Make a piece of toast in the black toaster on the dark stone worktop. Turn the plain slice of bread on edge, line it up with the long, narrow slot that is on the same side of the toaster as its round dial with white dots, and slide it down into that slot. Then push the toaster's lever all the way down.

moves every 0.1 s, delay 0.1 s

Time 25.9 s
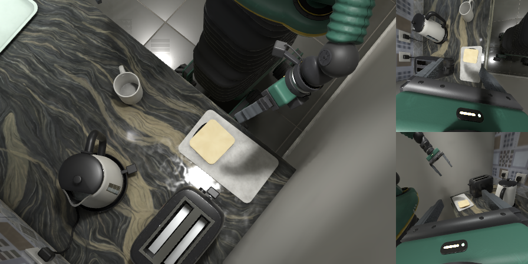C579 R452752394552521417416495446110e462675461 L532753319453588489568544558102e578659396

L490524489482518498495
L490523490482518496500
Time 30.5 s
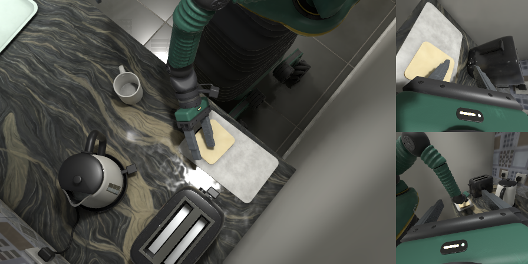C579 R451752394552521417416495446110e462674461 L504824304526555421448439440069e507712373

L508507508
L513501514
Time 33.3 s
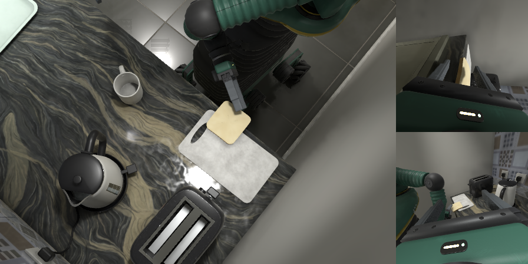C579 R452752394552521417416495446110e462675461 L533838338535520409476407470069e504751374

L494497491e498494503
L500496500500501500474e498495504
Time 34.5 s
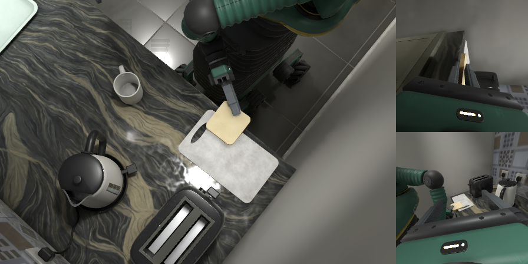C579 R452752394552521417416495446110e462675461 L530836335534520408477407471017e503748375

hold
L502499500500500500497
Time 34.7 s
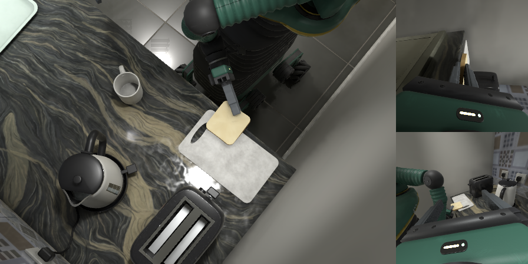C579 R451752394552521417416495446110e462675461 L530836335534521408477407471013e503748375

hold
hold
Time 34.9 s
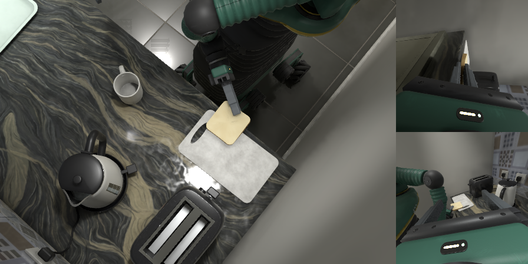C579 R452752394552521417416495446110e462675461 L530836335534521408477407471010e503748375

L500497499
L497491496501502498500
L494483491501505495500
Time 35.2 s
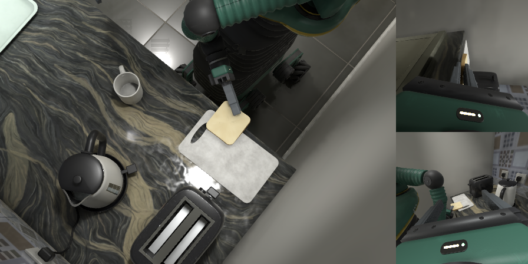C579 R452752394552521417416495446110e462675461 L530836335534520408477407471010e503747375

L492476487500507493500
L490471484500508492500
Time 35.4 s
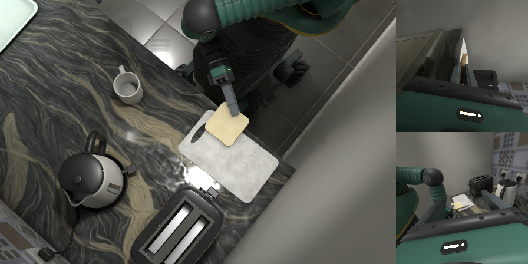C579 R451752394552521417416495446110e462675461 L529833333532520407473408471010e503744374

L487466481501510491500
L487462478501512489500
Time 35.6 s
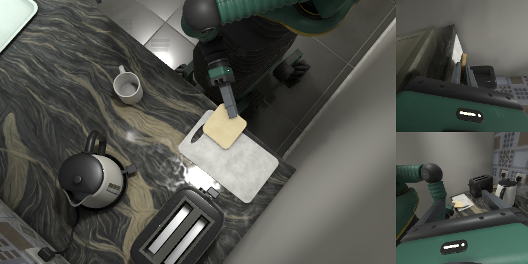C579 R451752394552521417416495446110e462675461 L526827330527519406466410472010e503739374

L487461476501513488497
L487461476500513488500
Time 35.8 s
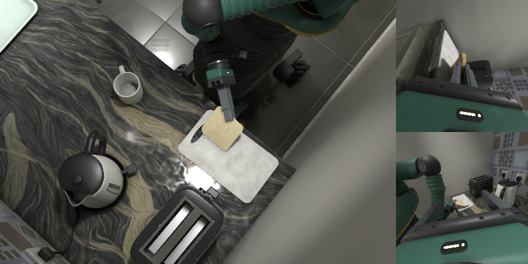C579 R451752394552521417416495446110e462675461 L523819325520518404456414474010e503731373

L487461475500513488500
L487462475501514488500
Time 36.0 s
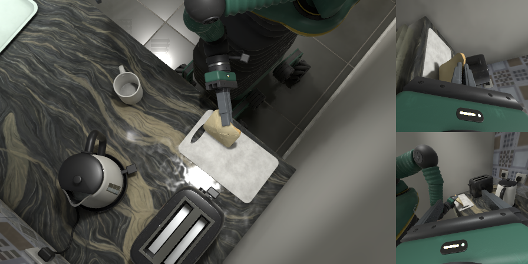C579 R451752394552521417416495446110e462675461 L520811320512518402446419478005e504722372

L488464475501514488500
L489466475500514488500
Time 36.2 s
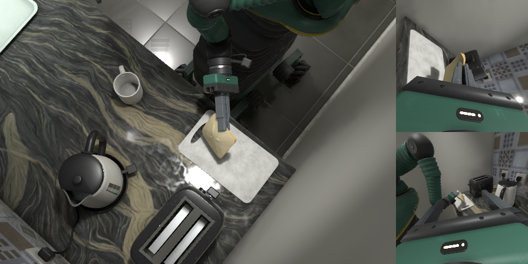C579 R451752394552521417416495446110e462675461 L517803314504518402437424484005e507713372

L490468474500513488500
L490469474501513488500
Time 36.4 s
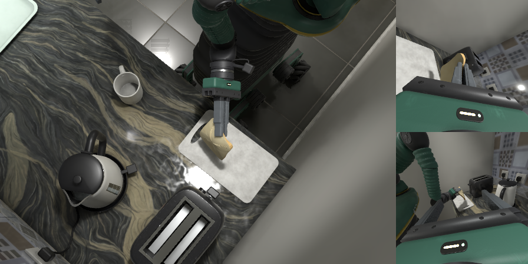C579 R452752394552521417416495446110e462675461 L514795309495519402429431490005e510705371

L490470475501514488500
L491472475501514488500e528466494
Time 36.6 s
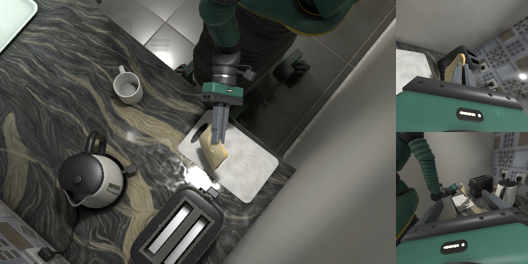C579 R451752394552521417416495446110e462675461 L512789303488521403422438497005e515697370

L490474474501514488500
L490476474501514488500
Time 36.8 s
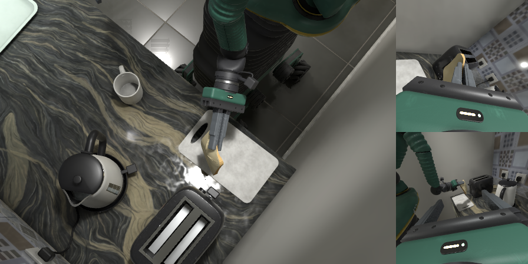C579 R451752394552521417416495446110e462675461 L509783298479523405416445505005e521690369

L490478474501514488500
L490479474501514488500
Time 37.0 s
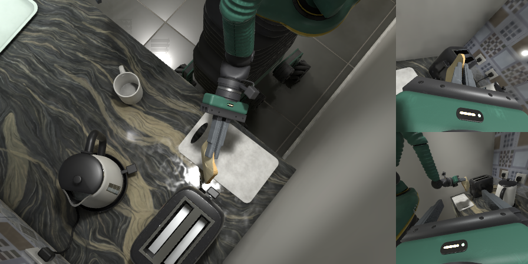C579 R452752394552521417416495446110e462675461 L507778292472526408413453513005e527683369

L489481474501514487500
L489483475502513487500
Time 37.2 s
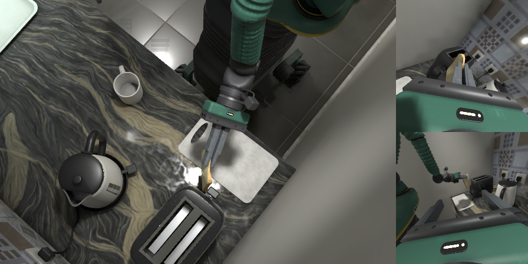C579 R452752394552521417416495446110e462675461 L504774286465530411410462522005e533679368

L488484474502513488500
L487485474501514488500
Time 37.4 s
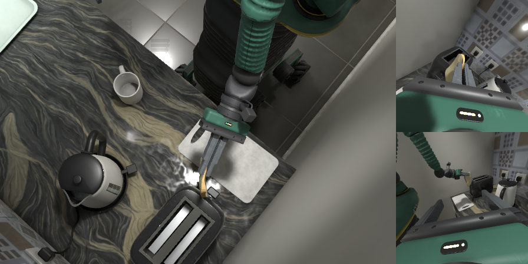C579 R452752394552521417416495446110e462675461 L502771280460535415409470530005e538675368

L486488474501514488500
L486490474502514488500
